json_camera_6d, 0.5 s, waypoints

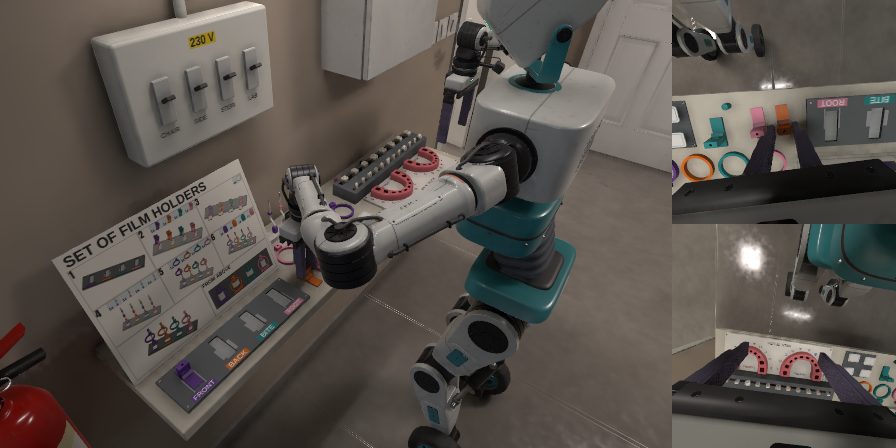R 339 -274 1256, -2 78 63, -59 50 -63, 128. L -74 108 1069, -2 78 63, -53 52 -67, 32. Base. Camera 795, 2 -78 -63
{"right": {"position": [0.339, -0.274, 1.256], "rotation": [0.805, 0.383, -0.453, -0.593, 0.500, -0.632], "gripper": 0.128}, "left": {"position": [-0.074, 0.108, 1.069], "rotation": [0.848, 0.343, -0.404, -0.529, 0.525, -0.667], "gripper": 0.032}, "base": [0.000, 0.000, 0.000]}

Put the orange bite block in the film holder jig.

{"right": {"position": [0.339, -0.274, 1.255], "rotation": [0.805, 0.383, -0.453, -0.593, 0.500, -0.632], "gripper": 0.128}, "left": {"position": [-0.074, 0.113, 1.073], "rotation": [0.848, 0.344, -0.402, -0.529, 0.525, -0.666], "gripper": 0.000}, "base": [0.000, 0.000, 0.000]}
